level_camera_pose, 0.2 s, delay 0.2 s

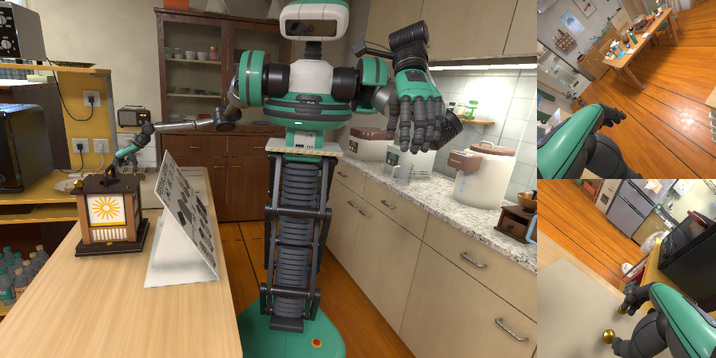R -603 431 1266, 0 100 0, -97 0 -26, 42, tips 15 18 124, 24 75 126, 6 75 125, -10 40 66, -22 39 60. L 262 98 587, 0 100 0, 10 0 99, 96, tips 15 12 123, 21 -106 124, 4 -106 125, -13 -107 122, -28 -104 102. Base. Camera 1367, 2 32 95, 100 -6 0
R349608566500600500403500474042t500500500i500500500m500500500r500500500l500500500 L566525397500600500510500599096t500500500i500500500m500500500r500500500l500500500 B500500500

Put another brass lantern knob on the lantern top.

R349614570500600500404500471042
